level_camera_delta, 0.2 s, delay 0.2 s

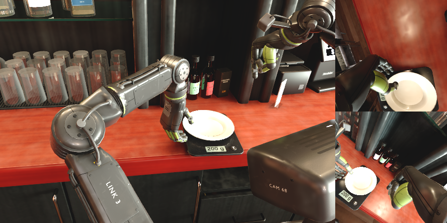R 253 289 638, -5 100 5, -26 -6 96, 0, tips 21 44 80, 18 48 124, 6 44 75, -10 40 67, -22 38 60. L 69 476 642, 61 72 32, 63 -69 34, 31, tips 15 -24 124, 21 -70 126, 4 -70 125, -13 -71 122, -27 -72 109. Camera 1628, 2 55 84, 100 -3 0

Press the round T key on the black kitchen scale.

R477576461509476508500t500500500i499501500m500500500r500500500l500500501 L451464471503500494539t500521500i500480500m500480500r500483501l500482500
